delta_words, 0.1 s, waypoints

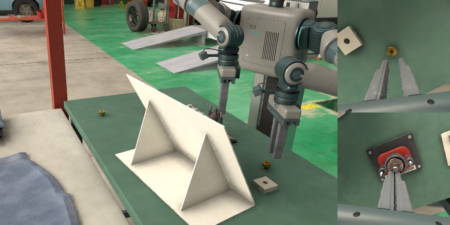R 209 454 1126, 0 100 0, 4 0 100, 2. L 352 507 931, 0 100 0, -9 0 100, 22. Camera 564, 2 39 92, 100 -5 0

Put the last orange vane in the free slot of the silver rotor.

R left 1 down 6 tipaway 0 close 2 L right 0 tipaway 0
